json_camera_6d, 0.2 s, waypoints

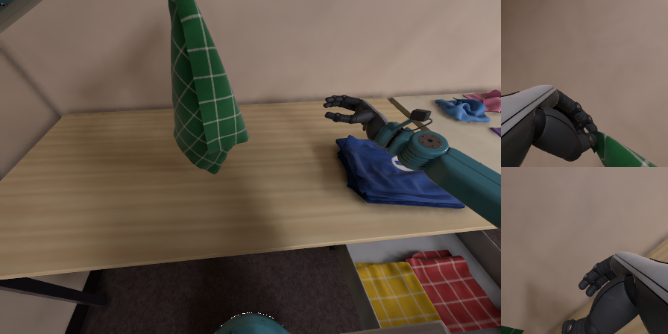R 214 -157 508, -97 -18 17, 25 -73 64, 50, tips 15 14 124, 21 79 126, 4 79 126. L -129 -317 299, -7 -15 99, 6 99 15, 0, tips 16 -42 122, 24 -54 125, 5 -53 124. Base. Head -6 49. Camera 1329, 0 -66 -75
{"right": {"position": [0.214, -0.157, 0.508], "rotation": [-0.003, -0.663, -0.748, 0.247, -0.726, 0.642], "gripper": 0.050, "thumb": [0.015, 0.014, 0.124], "index": [0.021, 0.079, 0.126], "middle": [0.004, 0.079, 0.126]}, "left": {"position": [-0.129, -0.317, 0.299], "rotation": [0.996, -0.073, 0.060, 0.063, 0.986, 0.154], "gripper": 0.000, "thumb": [0.016, -0.042, 0.122], "index": [0.024, -0.054, 0.125], "middle": [0.005, -0.053, 0.124]}, "base": [0.000, 0.000, 0.000], "head": [-0.100, 0.849]}

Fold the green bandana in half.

{"right": {"position": [0.214, -0.157, 0.508], "rotation": [-0.003, -0.663, -0.748, 0.248, -0.726, 0.642], "gripper": 0.050, "thumb": [0.015, 0.014, 0.124], "index": [0.021, 0.079, 0.126], "middle": [0.004, 0.078, 0.126]}, "left": {"position": [-0.142, -0.345, 0.276], "rotation": [0.996, -0.070, 0.062, 0.056, 0.977, 0.206], "gripper": 0.000, "thumb": [0.018, -0.063, 0.112], "index": [0.020, -0.039, 0.118], "middle": [0.005, -0.047, 0.121]}, "base": [0.000, 0.000, 0.000], "head": [-0.101, 0.849]}
